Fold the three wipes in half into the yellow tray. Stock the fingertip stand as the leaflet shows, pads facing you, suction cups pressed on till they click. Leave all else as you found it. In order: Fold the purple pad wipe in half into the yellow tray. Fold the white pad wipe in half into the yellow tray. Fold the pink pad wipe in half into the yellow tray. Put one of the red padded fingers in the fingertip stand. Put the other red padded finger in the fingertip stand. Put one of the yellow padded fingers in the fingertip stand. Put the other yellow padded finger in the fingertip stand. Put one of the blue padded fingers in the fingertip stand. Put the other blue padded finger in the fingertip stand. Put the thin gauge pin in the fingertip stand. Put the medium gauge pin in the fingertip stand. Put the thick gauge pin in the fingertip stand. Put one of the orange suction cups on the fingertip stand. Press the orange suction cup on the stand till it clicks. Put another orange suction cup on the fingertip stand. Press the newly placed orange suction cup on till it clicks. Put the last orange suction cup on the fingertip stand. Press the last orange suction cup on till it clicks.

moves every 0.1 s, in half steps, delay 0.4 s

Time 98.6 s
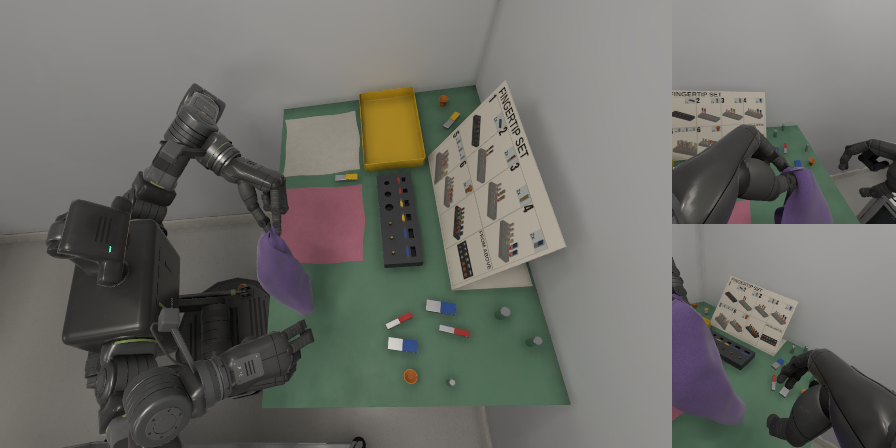C563 R456650271511591540597482514042t515518624i524575625m507575625r490540565l478540558e404658188 L452630314513570429401512495000t515461626i516447626m506455563r490457556l478458551e391641408

Rl500500501
hold
hold
hold
hold
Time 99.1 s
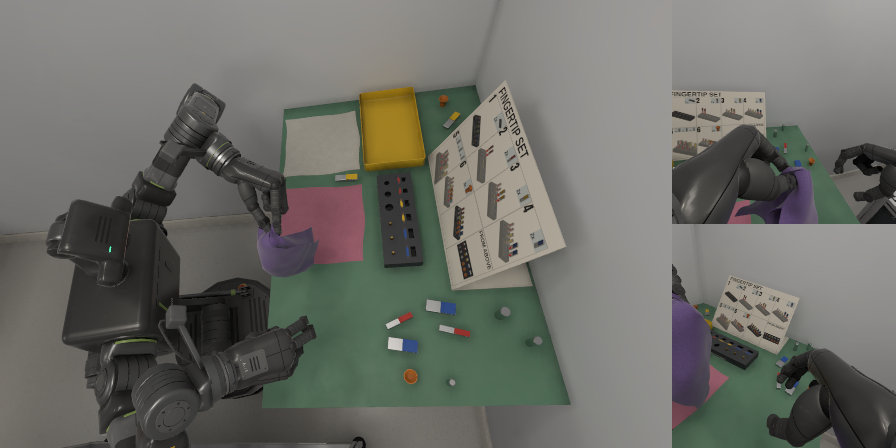C563 R456652273509589544598484512042t515518624i524575625m507575625r490540566l479539559e405659188 L452630314513570429401512495000t515461626i516447626m506455563r490457556l478458551e391641408

hold
R499498491508500502500 L499494498
R499498479515498505500 L499490494
R498500466520496507500 L498486489
R498500462521496508500 L497486488
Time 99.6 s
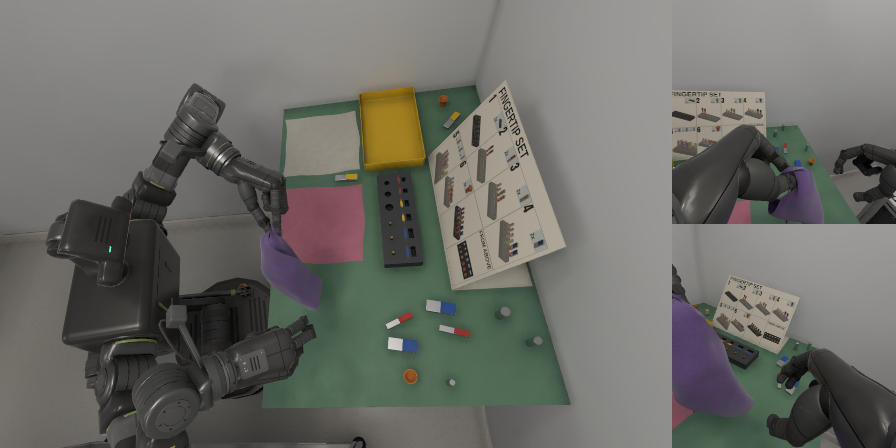C563 R456652273509590544598484512042t515518624i524575625m507575625r490540566l478539560e405659188 L452630314513570429401512495000t515461626i516447626m506455563r490457556l478458551e391641408

R499498463524496509500 L497486490
R501498467521496508500 L497486490
R500500469519498508500 L498488492
R498500473516498507500 L499488494
R497498476516498507500 L497490495
